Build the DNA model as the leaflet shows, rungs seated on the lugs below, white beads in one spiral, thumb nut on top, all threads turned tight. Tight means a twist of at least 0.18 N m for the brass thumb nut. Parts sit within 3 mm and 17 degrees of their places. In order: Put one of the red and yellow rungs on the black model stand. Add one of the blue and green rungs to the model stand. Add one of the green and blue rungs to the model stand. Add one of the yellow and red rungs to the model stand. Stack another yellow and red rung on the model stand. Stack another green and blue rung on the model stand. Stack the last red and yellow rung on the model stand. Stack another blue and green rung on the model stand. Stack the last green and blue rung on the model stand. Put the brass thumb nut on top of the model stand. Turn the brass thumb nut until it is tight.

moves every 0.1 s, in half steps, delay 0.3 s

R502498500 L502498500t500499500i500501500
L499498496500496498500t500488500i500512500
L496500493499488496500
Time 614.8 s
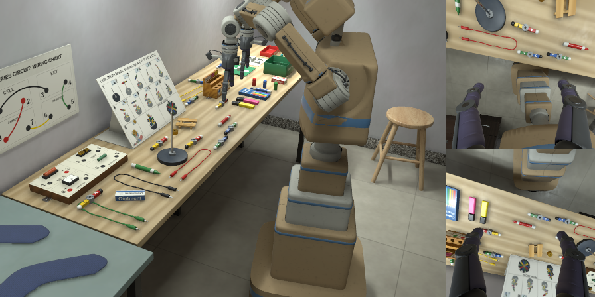C529 R532667721500600500479500402126t500426646i500574647e576588755 L513664656500600500521500598126t500575646i500426647e544588608

L491502488499480494500t500490500i500511500
L488502482500472492500t500493500i500511500e495506507
L483502479500466490500t500494500i500511500e495508505
L483502479499464488500t500495500i500511500
L483502479501464487500t500494500i500511500
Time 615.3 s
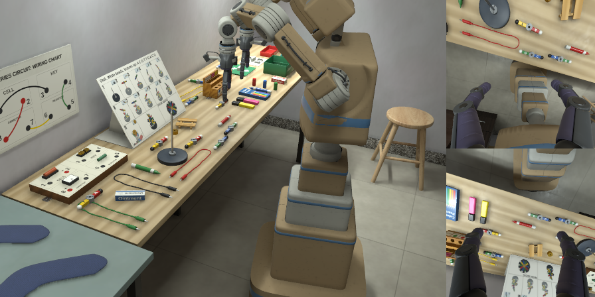C529 R532667721500600500479500402126t500426646i500574647e576588755 L512665654503600499511500599105t500561646i500440647e543589609

L483504479501464487500t500493500i500511500
L483504477502464489500t500492500i500511500
L483504477504464489500t500492500i500511500
L483502477504464489500t500492500i500512500e485514489
L483502479504464489500t500492500i500511500e487512489
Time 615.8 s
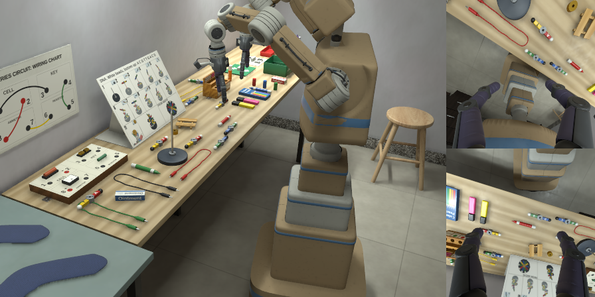C529 R532667721500600500479500402126t500426646i500574647e576588755 L506666649515599504476500597074t500549647i500459647e540592608

L483504479506464488500t500493500i500506500
L485504479506464490500t500489500i500504500
L484504477506464490500t500488500
L484502477508464490500t500494498i500512497
L485502479508466492500t500496499i500501499
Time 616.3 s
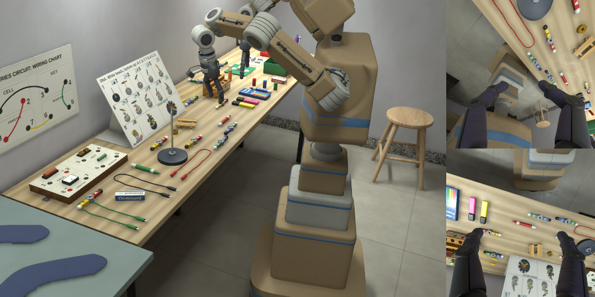C529 R532667721500600500479500402126t500426646i500574647e576588755 L502667644522597513449500586051t500538647i500471647e537595605

L487504480506468492500t500498500i500498500e490514463
L488502484507472494500e493512469
L493500485505478495500
L496500493503486497500
hold
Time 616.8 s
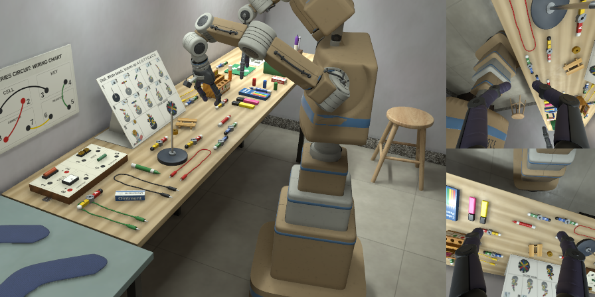C529 R532667721500600500479500402126t500426646i500574647e576588755 L497668639523594526426500567037t500528646i500474646e533599595

hold
hold
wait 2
L506496499
L508496500
hold
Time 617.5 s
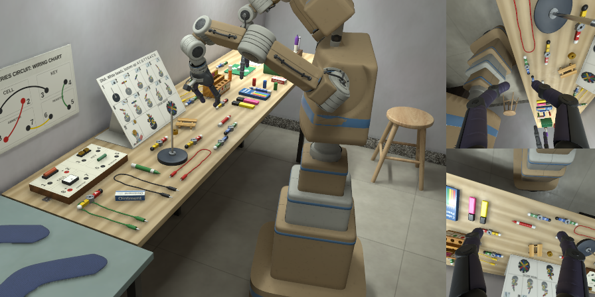C529 R532667721500600500479500402126t500426646i500574647e576588755 L496668638523593530420500560038t500527646i500473646e532600591

hold
hold
B502501498
B508502491
R502498500 B517505482
B525507473
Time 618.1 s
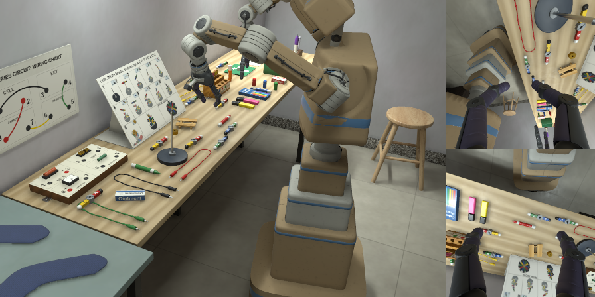C529 R532667721500600500479500402126t500426646i500574647e576588755 L496668638523593530420500560038t500527646i500473646e532600591

B533509466
B538510461
B540511458
B540511458
B538510461
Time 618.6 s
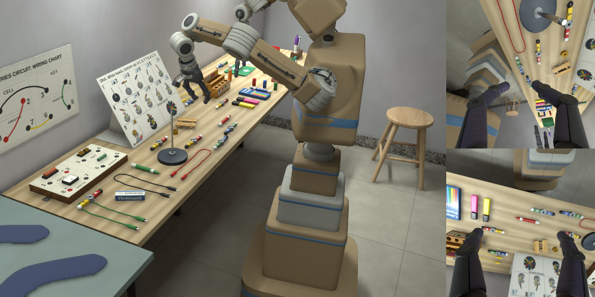C529 R525667728500600500471500404126t500426646i500574647e571588757 L483668648525593528426500567038t500527646i500473646e512600599

B534509464
B526507472
B518505481
B509503491
hold
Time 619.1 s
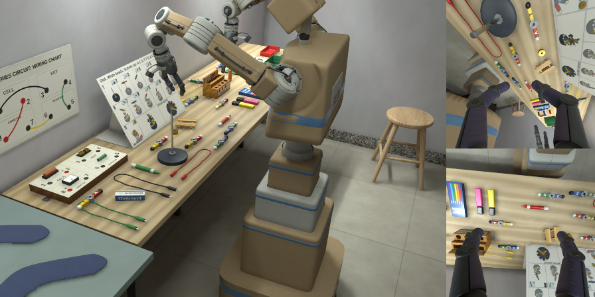C529 R516667738501600500459500409126t500426646i500574647e567588761 L463668664529593524435500576038t500527646i500473646e489600610

hold
hold
hold
hold
hold
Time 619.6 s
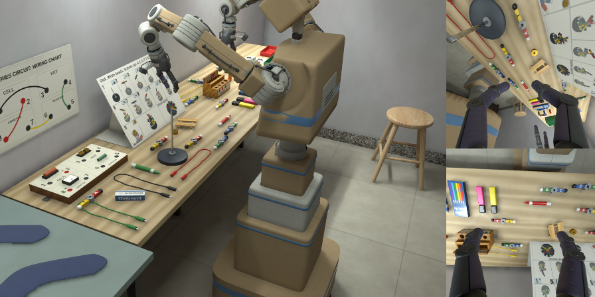C529 R514667741500600500456500410126t500426646i500574647e565588763 L459668669529593523438500578038t500527646i500473646e482600614

hold
L490516489
L472536481
L454558467
L444570461
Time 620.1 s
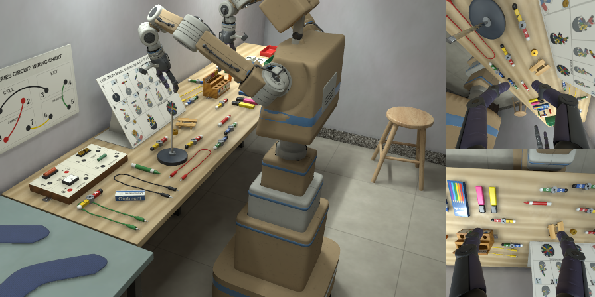C529 R514667741500600500456500410126t500426646i500574647e565588762 L459668669529593523438500578038t500527646i500473646e482600614

L443584459
L448594464
L462600474
L478598484
L492580493
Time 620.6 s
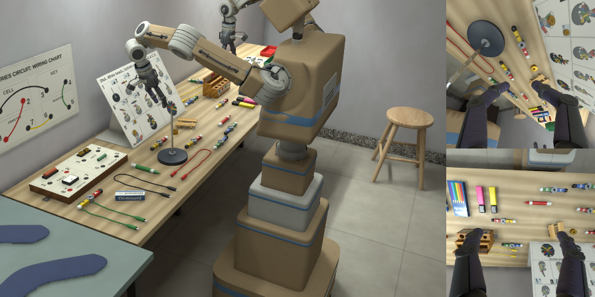C529 R514667741500600500456500410126t500426646i500574647e565588762 L447683662530593523438501578038t500527646i500473646e477610615

L501552497
L504528500
L504512500
hold
hold
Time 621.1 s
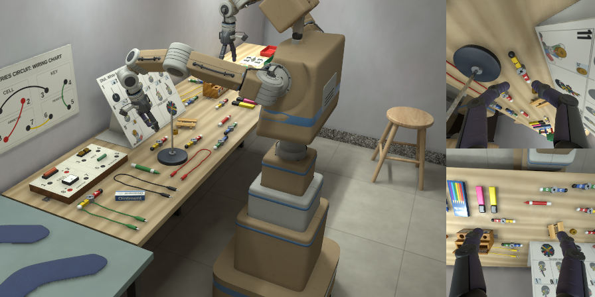C529 R514667741500600500456500410126t500426646i500574647e565588762 L441706658530593523438501578038t500527646i500473646e472624616

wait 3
L504496500
hold
L504496500
hold
hold
L512518505
L520540512
L523558515
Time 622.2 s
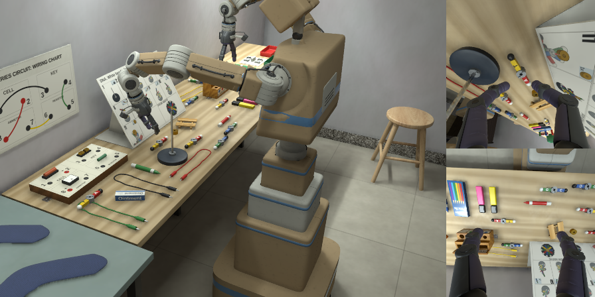C529 R514667741500600500456500410126t500426646i500574647e565588762 L441707658529593523438500578038t500527646i500473646e472625616

L522558516
L521552514
L517540512
L512522505
hold
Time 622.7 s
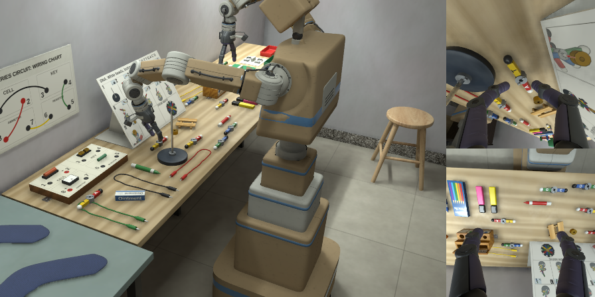C529 R514667741500600500456500410126t500426646i500574647e565588762 L445718661530593523438500578038t500527646i500473646e471631616

hold
Lt500494500i500506500
Lt500488500i500512500
Lt500488500i500512500
Lt500497499i500504499
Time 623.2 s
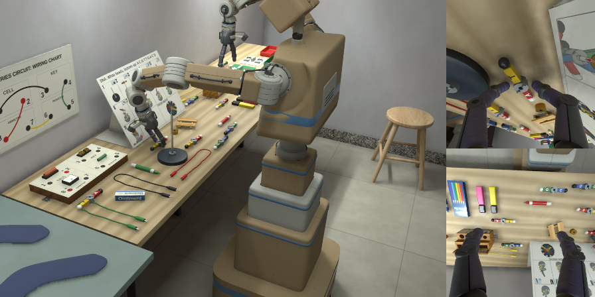C529 R514667741500600500456500410126t500426646i500574647e565588762 L446724662529593523438500578037t500527646i500473646e471634616

Lt500491495i500516493
Lt500482491i500528486
Lt500478489i500532483
Lt500479490i500531484
Lt500478490i500532484
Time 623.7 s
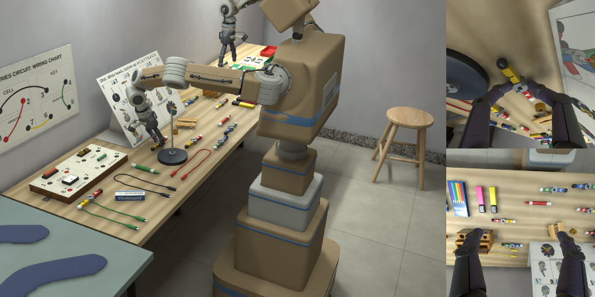C529 R514667741500600500456500410126t500426646i500574647e565588762 L446723662529593523438500578021t500519646i500481646e471634616

Lt500479491
hold
L504492500
L504472500500496500500
L504448500500490500500
L505418497500480500500
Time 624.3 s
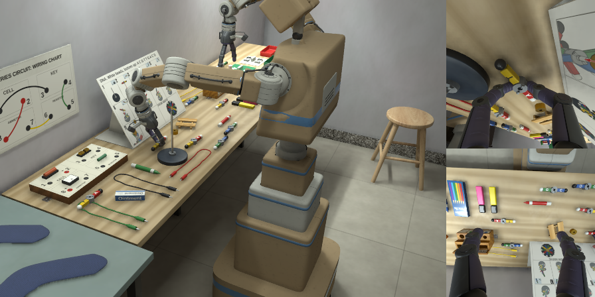C529 R514667741500600500456500410126t500426646i500574647e565588762 L446724662529593523438500578019t500517645i500482646e471634616

L509402495500472500500
L511410495500466500500
L512428494500462500500
L514450493499462498500
L514456493499460498500
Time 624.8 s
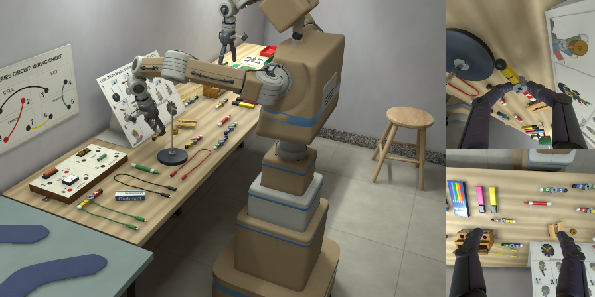C529 R514667741500600500456500410126t500426646i500574647e565588762 L447709662526593527428500570018t500517645i500482646e471625608

L514462493499460498500
L514462493500460500500
L514462493502460499500
L514462493502460499500
L514462493499460498500
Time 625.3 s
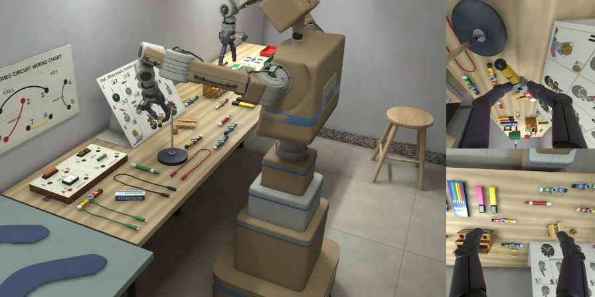C529 R514667741500600500456500410126t500426646i500574647e565588762 L449696661515593534409500541018t500517645i500482646e473620594

L515462495499460498500
L515462495499460498500
L515462495500460500500
L514462493500460500500
L514466493500460500500
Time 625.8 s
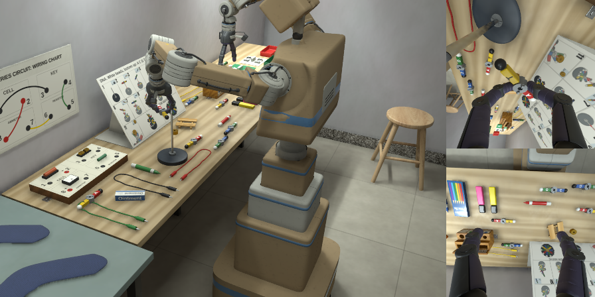C529 R514667741500600500456500410126t500426646i500574647e565588762 L452687659503593537400500507018t500517645i500482646e475619585

R503498501 L514468493499460498500e513470498
L512470494499460498500e513466500
L512470494500460500500e514466502
L513474491500460500500e513468504
L513478491500462500500e514466506
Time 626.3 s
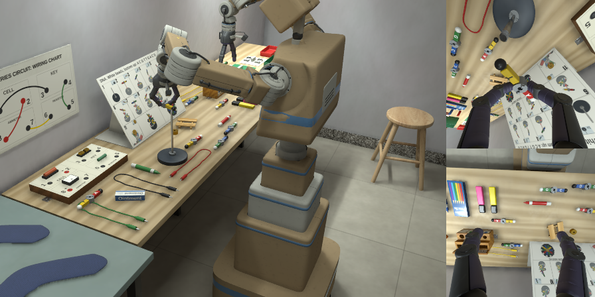C529 R514667741500600500456500410126t500426646i500574647e565588762 L454678657490593536404500471018t500517645i500482646e478615581

L511480490500460500500e516464510
L511482490500460500500e517464512
L512484489499460498500e517464516
L512488487499460498500e514470518
L512490487500460500500e514470520
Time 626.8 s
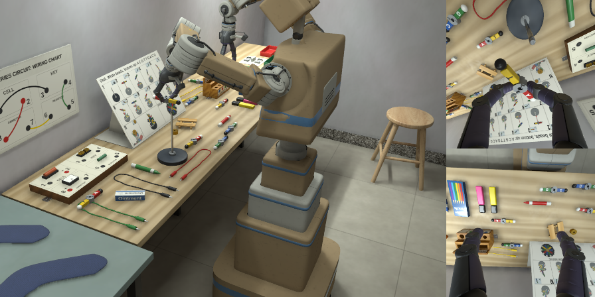C529 R514667741500600500456500410126t500426646i500574647e565588762 L456673654478593531420501440018t500517645i500482646e482606581

L511492486500460500500e515468521
L509492487500460500500e512474523
L509494487500458500500e511476526
L509494487500460500500e516472528
L512494487500460500500e516474528
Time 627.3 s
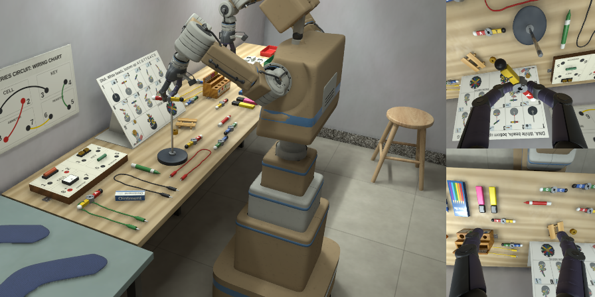C529 R514667741500600500456500410126t500426646i500574647e565588762 L458670651469593521446501416018t500517645i500482646e487597584

L511494486500460500500e510482529
L509494487500460500500
L509494487500460500500e511480530
L509494487500460500500e518476531
L509492487500460500500e515480530
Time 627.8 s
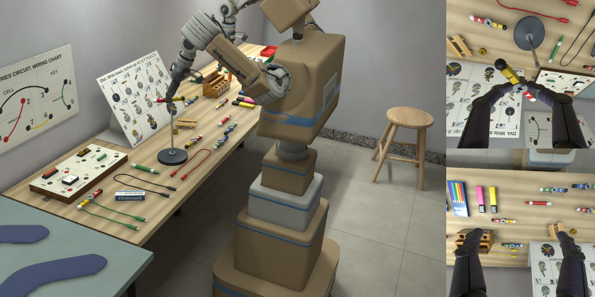C529 R514667741500600500456500410126t500426646i500574647e565588762 L460670647463593508480501402018t500517645i500482646e491591590

L509494487500460500500
L509494487500462500500
L509494487500460500500e514486531
L509494487500460500500e518482531
L507492487500460500500e512488528
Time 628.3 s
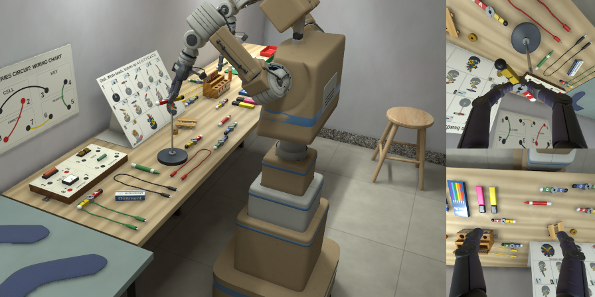C529 R514667741500600500456500410126t500426646i500574647e565588762 L461668643463593495516501401018t500517645i500482646e494586596

L507494487500464500500
L505496488500472500500
L506496490498480501500
L504496495500490500500
L504496498500496500500
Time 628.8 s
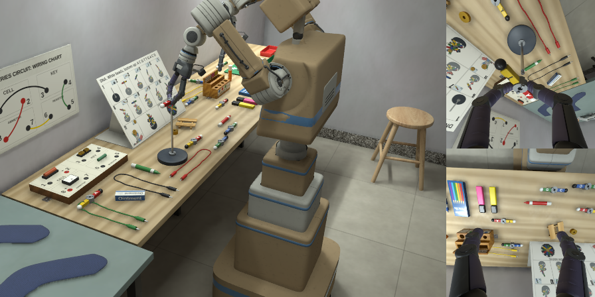C529 R514667741500600500456500410126t500426646i500574647e565588762 L463668640467593483548501412018t500517645i500482646e497583602

hold
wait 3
L502498499
L500500500
hold
L502498499
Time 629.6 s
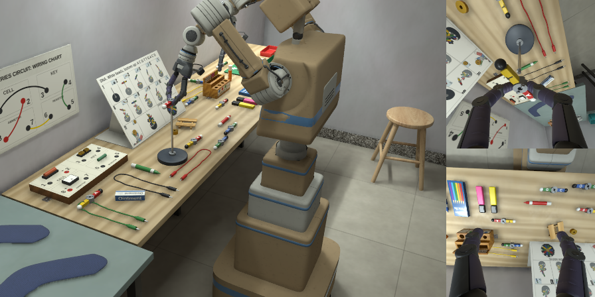C529 R514667741500600500456500410126t500426646i500574647e565588762 L463667638468593480556501417018t500517645i500482646e497583603

hold
hold
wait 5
L503512501
L501526502500498500500
L500526500
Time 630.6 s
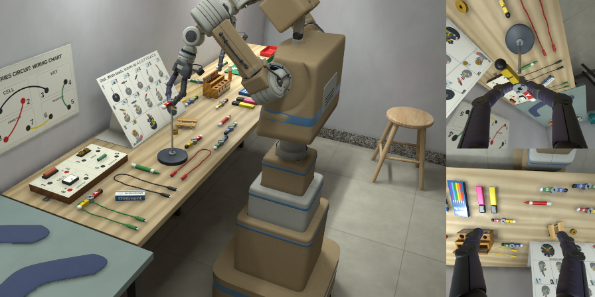C529 R514667741500600500456500410126t500426646i500574647e565588762 L463668638468593480556501417018t500517645i500482646e497583603

L500518500
L502512499
L504510500
L504506500
hold
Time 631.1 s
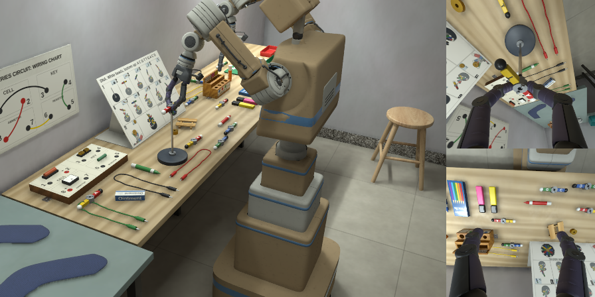C529 R514667741500600500456500410126t500426646i500574647e565588762 L463673639469593479557501418018t500517645i500482646e494585605

L502498499
hold
L502502499
L502520499
L502542499
L502560499e474528520
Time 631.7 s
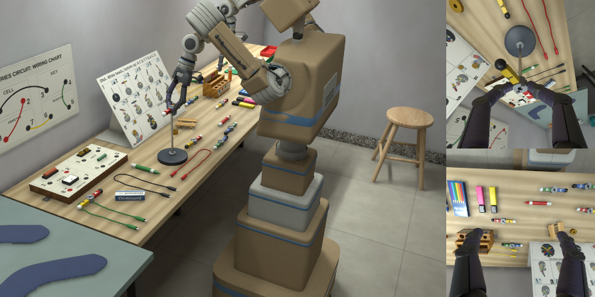C529 R514667741500600500456500410126t500426646i500574647e565588762 L463675638469593479557501418018t500517645i500482646e493586605

L503570501
L502572499
L504576498
L504574498
L502574499
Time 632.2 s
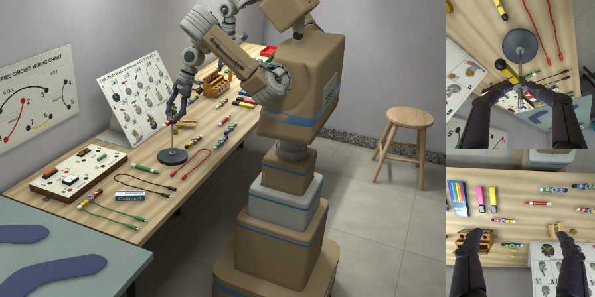C529 R514667741500600500456500410126t500426646i500574647e565588762 L463688639469593479557501418018t500517645i500482646e488592608

L502574499
L502572499e469564518
L502562499e473560514
L502546499
L504530498
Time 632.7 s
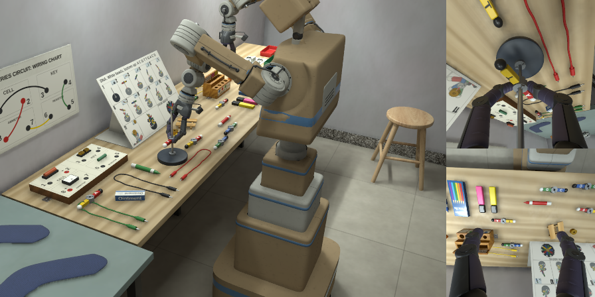C529 R514667741500600500456500410126t500426646i500574647e565588762 L463710639469593479557501418018t500517645i500482646e478608616

L502518499
L502506499
hold
hold
Lt500484494i500525489
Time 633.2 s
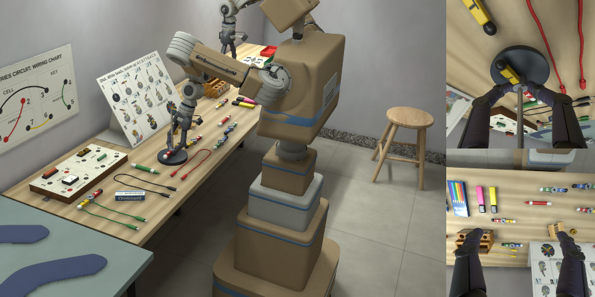C529 R514667741500600500456500410126t500426646i500574647e565588762 L463718639469593479557501418018t500517645i500482646e476615617

Lt500495498i500509497
Lt500501500i500499500
Lt500503500i500497500
Lt500505500i500496500
Lt500508500i500493500
Lt500506501
hold
L503494501i500499501
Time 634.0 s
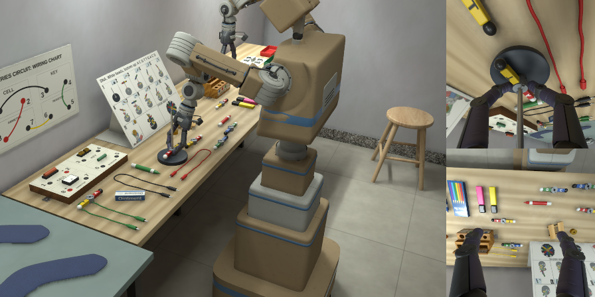C529 R514667741500600500456500410126t500426646i500574647e565588762 L463718638469593479557501418028t500522645i500478646e476615617

L503472501
L502446499
L499414498501504502500
L496398500500510500500
L485404501500522500500e530438458
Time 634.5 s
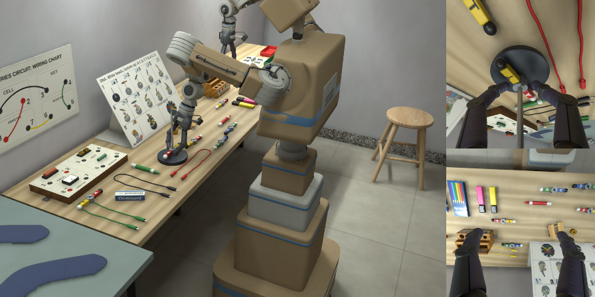C529 R514667741500600500456500410126t500426646i500574647e565588762 L463717639469593479557501418037t500527646i500473647e476614617

L475422499498532501500
L468438498498540501500
L466446499499540498500
L466450499500540500500
L468452498498542501500
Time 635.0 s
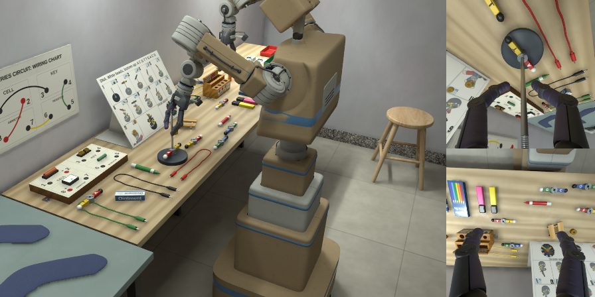C529 R514667741500600500456500410126t500426646i500574647e565588762 L459695639466593484545502411037t500527646i500473647e482599606

L470456499498542501500
L469456500498542501500
L469458500500540500500
L469460500500540500500
L466462499500542500500
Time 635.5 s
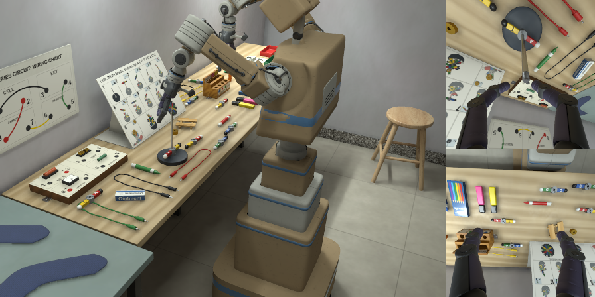C529 R514667741500600500456500410126t500426646i500574647e565588762 L450683639463593497509501400037t500527646i500473647e486595593

L468468498498540501500e497514472
L469472500499540503500
L469474500499540503500
L469476500499542503500
L470478499500538500500e492518493
